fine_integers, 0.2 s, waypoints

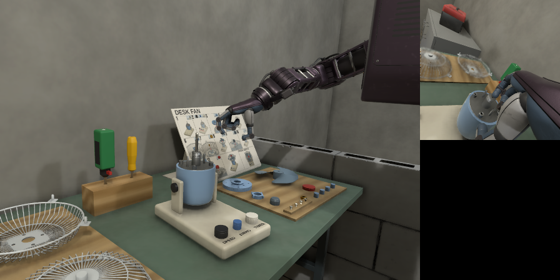R 403 55 229, 1 30 -95, 70 68 23, 29, tips 13 10 93, 13 68 92, 5 37 62, -8 34 55, -18 33 50. Base. Camera -21 635 363, 64 -74 -20, -75 -66 4
40253,5510,22901,-11298,-27837,-4413,2908,1305,1045,9265,1299,6768,9242,500,3657,6193,-847,3399,5522,-1778,3324,4977,0,0,0

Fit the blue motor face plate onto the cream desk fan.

42863,1118,25258,-11803,-27209,-3944,3148,1297,844,9123,1296,6938,9100,496,3661,6223,-855,3404,5510,-1762,3288,4973,-15,2,-1
